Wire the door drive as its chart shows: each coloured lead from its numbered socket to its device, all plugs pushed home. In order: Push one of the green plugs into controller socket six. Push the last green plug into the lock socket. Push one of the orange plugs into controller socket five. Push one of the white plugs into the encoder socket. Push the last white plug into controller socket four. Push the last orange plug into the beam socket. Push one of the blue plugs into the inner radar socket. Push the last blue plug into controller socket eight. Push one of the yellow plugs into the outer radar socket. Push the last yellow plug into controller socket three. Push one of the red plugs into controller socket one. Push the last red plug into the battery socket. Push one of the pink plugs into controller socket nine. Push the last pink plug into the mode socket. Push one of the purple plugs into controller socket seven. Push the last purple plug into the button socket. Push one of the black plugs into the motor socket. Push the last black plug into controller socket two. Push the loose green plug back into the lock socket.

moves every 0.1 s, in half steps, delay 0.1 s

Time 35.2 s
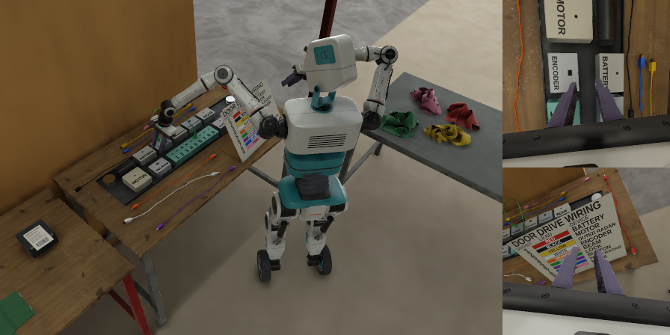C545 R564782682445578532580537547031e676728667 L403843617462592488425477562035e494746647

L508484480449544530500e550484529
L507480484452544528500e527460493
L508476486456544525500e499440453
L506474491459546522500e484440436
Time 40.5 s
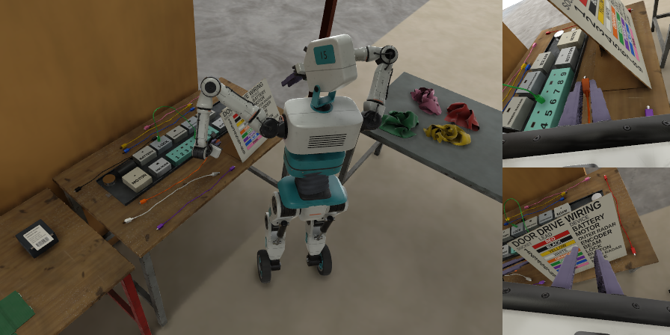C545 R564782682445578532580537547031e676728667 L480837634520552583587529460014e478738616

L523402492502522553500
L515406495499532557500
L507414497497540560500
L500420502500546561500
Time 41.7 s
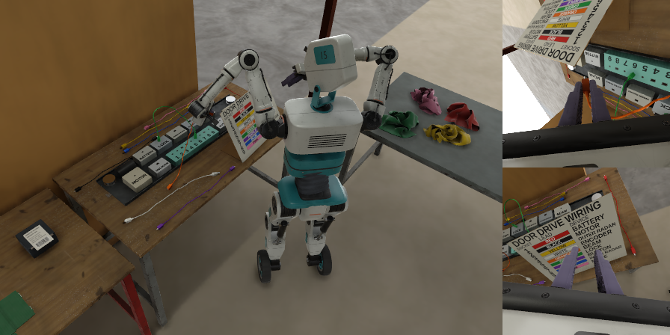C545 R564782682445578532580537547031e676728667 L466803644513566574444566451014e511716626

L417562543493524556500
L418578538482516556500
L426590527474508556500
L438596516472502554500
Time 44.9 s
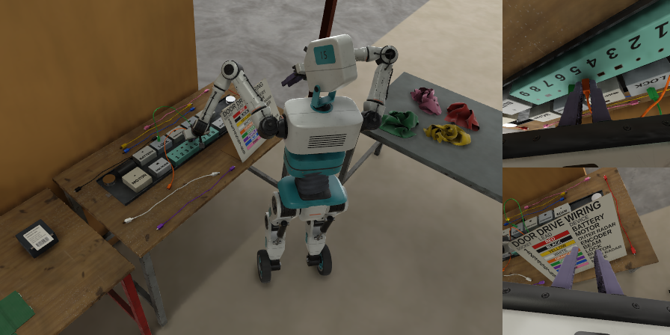C545 R564782682445578532580537547031e676728667 L442856653472580552412500453014e497743647

L502504498498500498510
L502504498498500498508
hold
hold
hold
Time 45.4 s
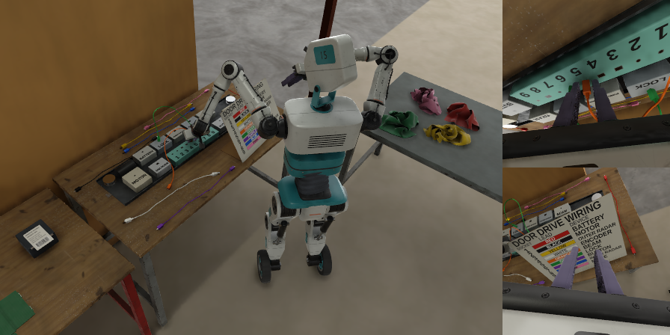C545 R564782682445578532580537547031e676728667 L442857653472581552412500453022e497743648

hold
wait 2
L508476486e506478489
L515452471500500500513
L522430457
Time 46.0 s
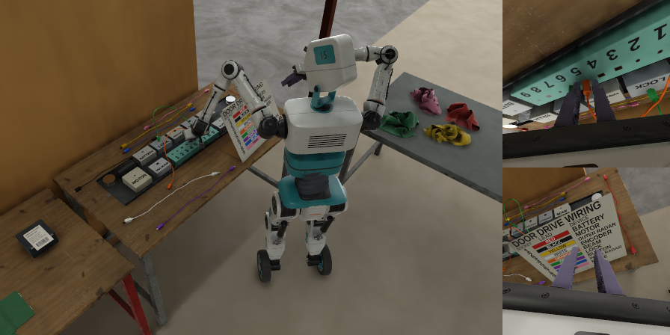C545 R564782682445578532580537547031e676727667 L443853651472581552412500453022e499738646

L527420450502496498500
L528424454510476488500
L523436463516456477500
L516450468518444466500
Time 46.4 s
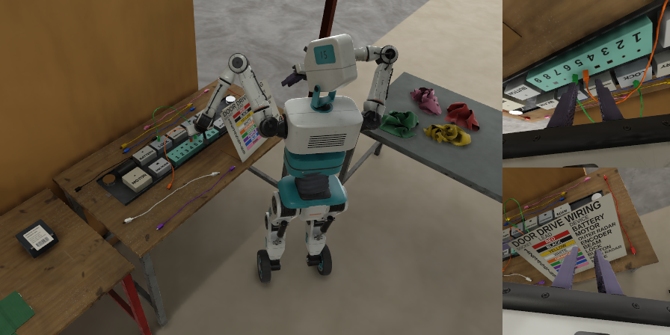C545 R564782682445578532580537547031e676727667 L449837641471580552419507442035e507727641

L513462471519442462500e522464467
L511472471518444458500e510474469
L509478472518448456500
L507484472515452452500
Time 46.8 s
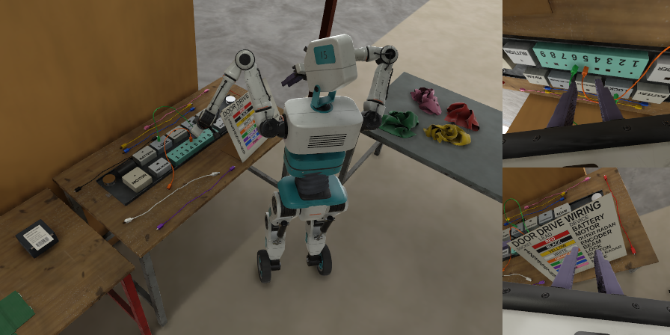C545 R564782682445578532580537547031e676728667 L451829634473582551456536418035e511721635

L508490470514454448500
L513500463511456443500
L518512456511460439500
L527530448508466435500
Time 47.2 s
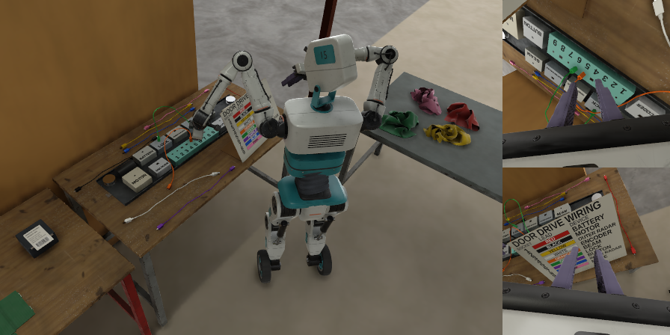C545 R564782682445577532580537547031e676728667 L454827627489584552504553415035e502723631

L533544441504474434500
L536552436500484435500
L536558434496490438500
L532560433493496440500
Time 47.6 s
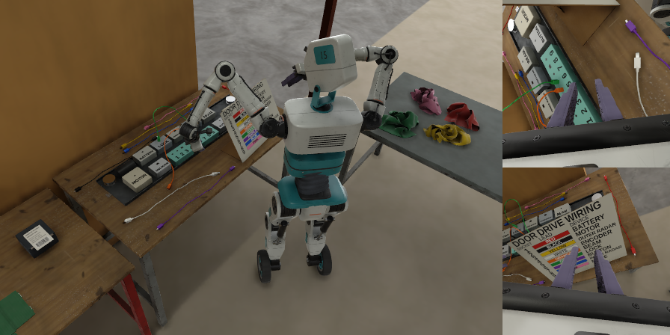C545 R564782682445577532580537547031e676728667 L461837614522581554543542420035e481737621

L526560436491500443500
L519558441489502445500
L512554449488504449500
L509548464490502459500
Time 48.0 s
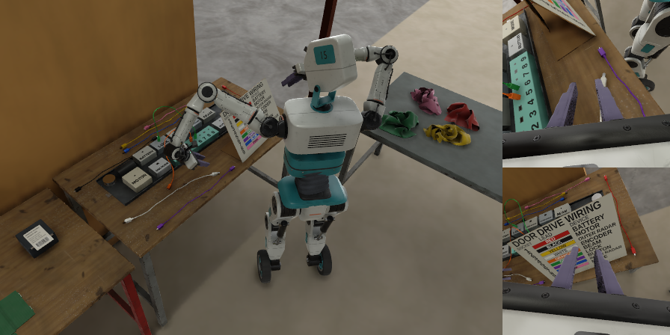C545 R564782682445577532580537547031e676728667 L467850600555568549556514418035e466758608

L508542480493500473500
L514534497495500487500
L518526511
L512516510e501494496
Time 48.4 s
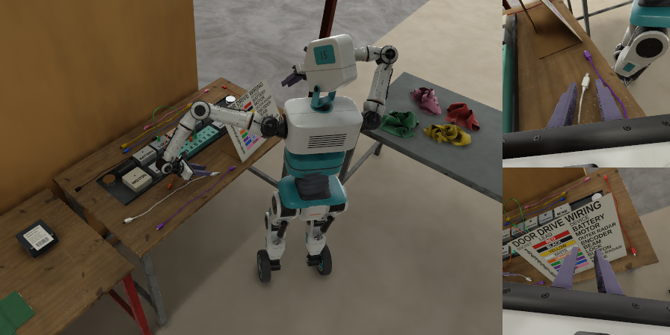C545 R564782682445578532580537547031e676728667 L469858597568558545556499417035e463766602

hold
hold
hold
L515514513
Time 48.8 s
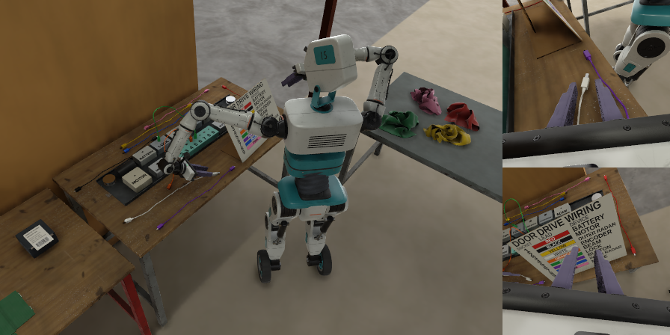C545 R564782682445578532580537547031e676728667 L470860597567559545556500417035e463765602

L529530525
L529534523
L521530516
L512526512
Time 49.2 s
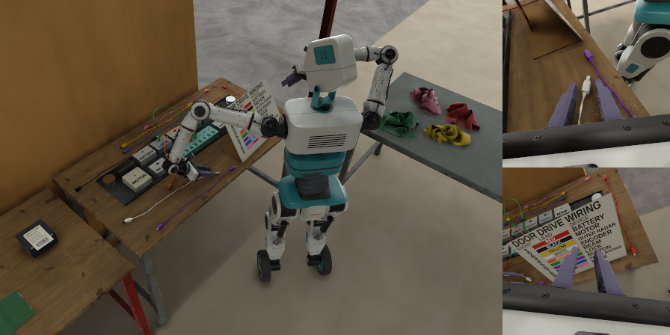C545 R564782682445578532580537547031e676728667 L476865602567559545556500417035e463766602

L505520507
L503512504
hold
L500502500500498500465
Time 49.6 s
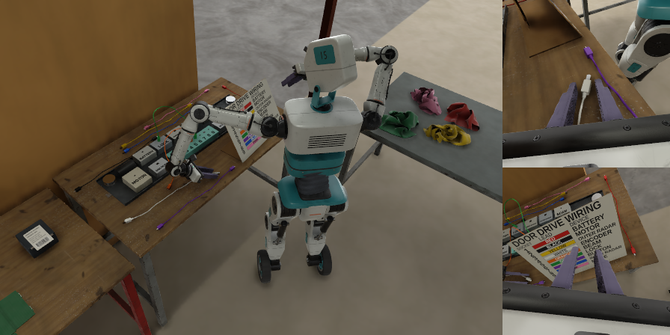C545 R564782682445578532580537547031e676728667 L477869603567559545556500417035e463767601

hold
hold
hold
hold
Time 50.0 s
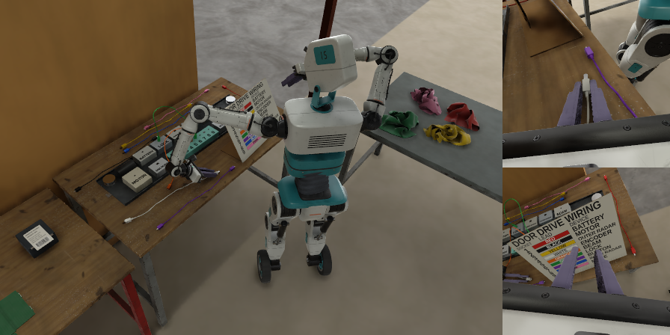C545 R564782682445578532580537547031e676728667 L477869603567558546557500418014e463767601

hold
hold
hold
L502476500498502500500
L500450502494502501500
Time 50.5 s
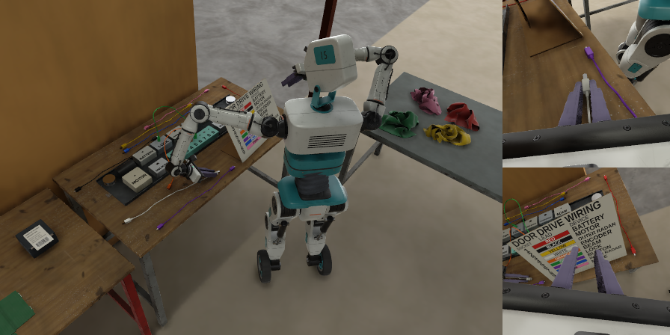C545 R564782682445578532580537547031e676728667 L477868603567558546557500418014e463766602

L494440513480508500500
L488440523463514497500
L485442527451516499500
L483446528448514504500e559456605
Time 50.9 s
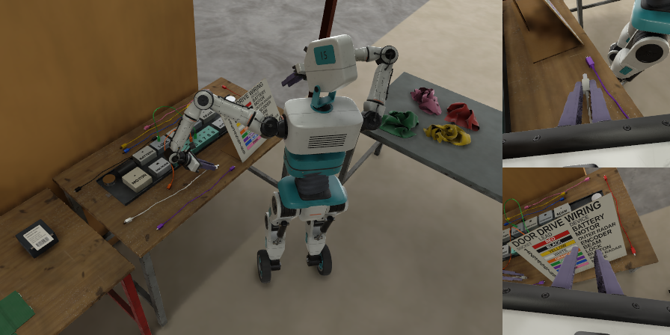C545 R564782682445578532580537547031e676728667 L475855606569566528551483416014e471754621

L482448524443510511500e569466605
L480450522440508518500e580480607
L473454519440504526500e589494603
L464458513441502534500e592508594
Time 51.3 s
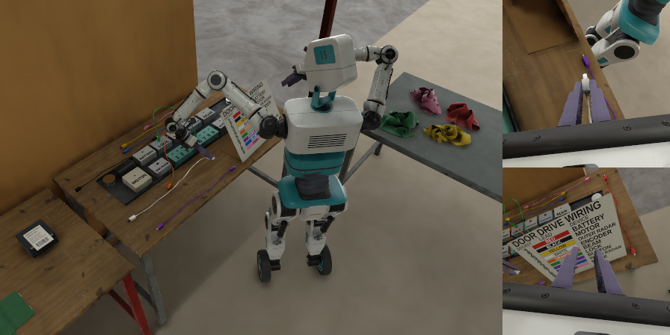C545 R564782682446578532580537547031e676728667 L471844611562578491549452427014e489749645

L446458506444502546500e592518584
L427460502445504553500e589550583
L404462498455506560500e574564567
L383468494465512564500e551554543
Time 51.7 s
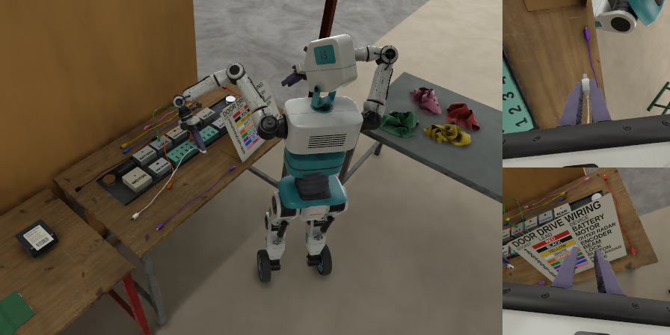C545 R564782682445578532580537547031e676728667 L457835613531583455567447448014e507759662

L366474491479518561500e525538522
L357482489491522557500e504530509
L357494489502522551500e483518497
L362508490509520545500e467510488
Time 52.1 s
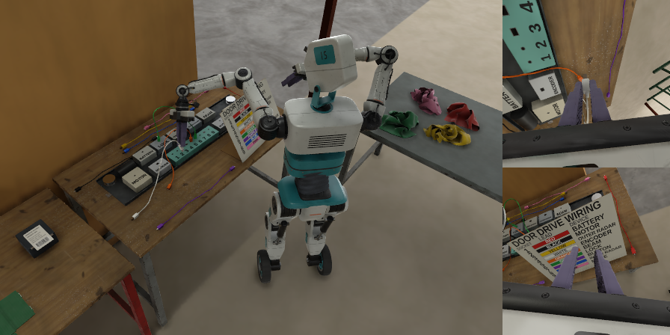C545 R564782682445578532580537547031e676728667 L428830611488581443579473445014e508765664

L382530492515514536500e458508482
L411550495517508525500e457510480
L449564498513504514500
L479572498507502507500
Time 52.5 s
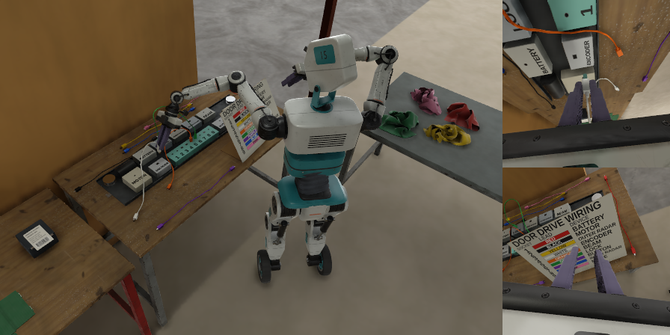C545 R564782682445577532580537547031e676727667 L405837610465580452578497437014e500769660

L496566499
L502550498
L502528500502500500500
hold
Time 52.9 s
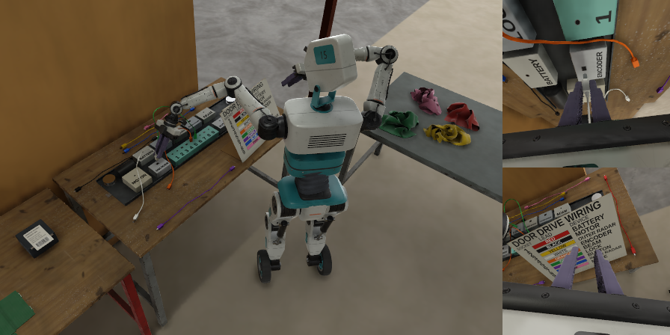C545 R564782682445578532580537547031e676727667 L404850610463581454577500437014e498775661

hold
hold
hold
hold
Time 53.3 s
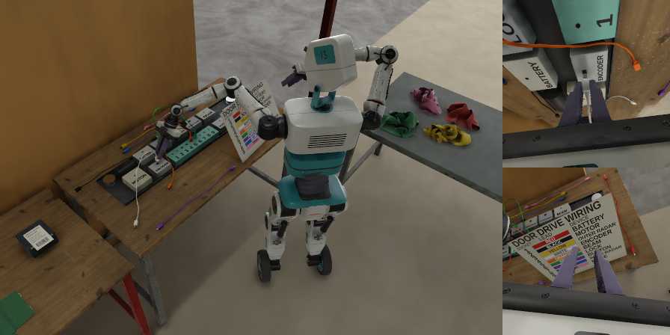C545 R564782682445578532580537547031e676727667 L404850610463581455577500437014e498775660

hold
L498506500
L498512502
L500514502e498500498
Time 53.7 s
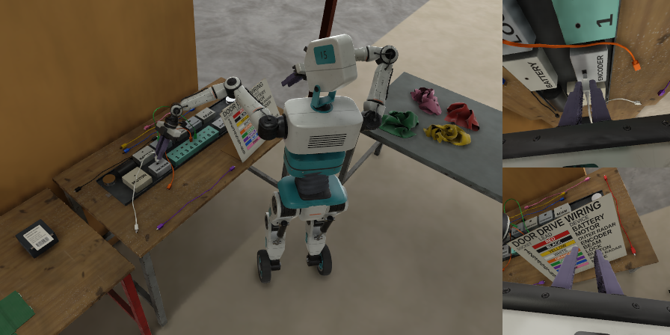C545 R564782682445578532580537547031e676727667 L404851610463581455577500437014e498776660

L500512500e498500498
L500514500
L500518500
hold
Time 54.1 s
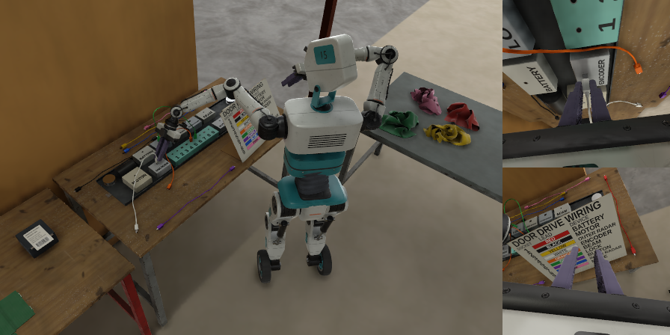C545 R564782682445578532580537547031e676727667 L404854610463581454577500437014e498777660

hold
hold
L500518500
L500528500
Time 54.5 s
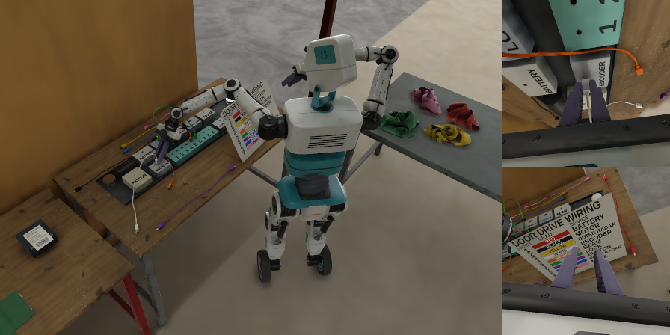C545 R564782682445577532580537547031e676727667 L404855610462580454577500437014e498778660

L500528500
L500522500
L500514500
L500506500
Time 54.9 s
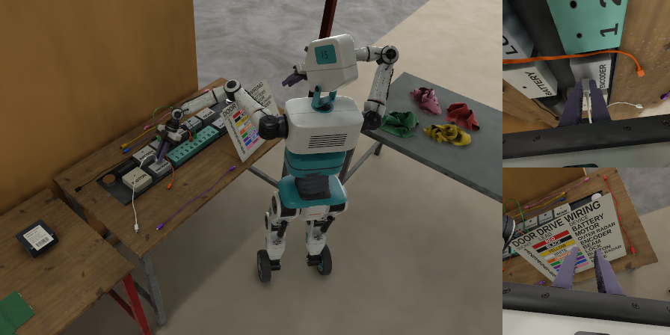C545 R564782682445577532580537547031e676727667 L404856610462580454577500436014e498779660

L500504500
hold
hold
L500504500500500500510
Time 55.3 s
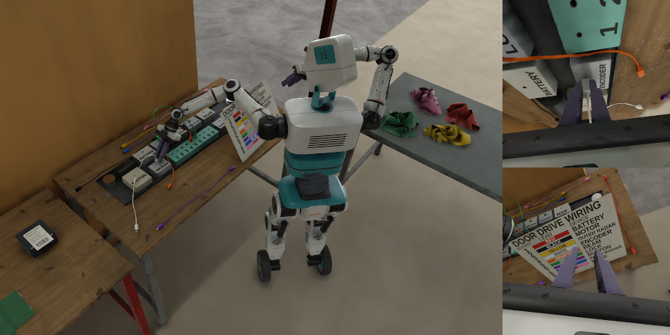C545 R564782682445578532580537547031e676728667 L404856610462581454577500437014e497778660

L500504500500500500508
L500504500502500498500
hold
hold
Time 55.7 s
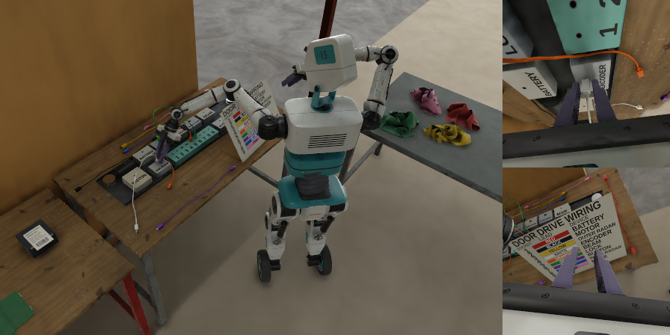C545 R564782682445578532580537547031e676728667 L404857609463581455577500437022e497778660

hold
hold
hold
L511476514
L524448528500500500517e534468518
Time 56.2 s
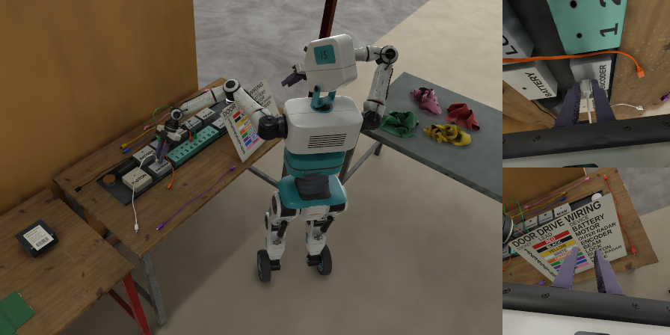C545 R564782682445578532580537547031e676727667 L404855611463581455577500437022e498777661

L534424540e547456521
L539414543500502502500e557450522
L531424533503508506500e552446514
L522444510506508509500e542446506
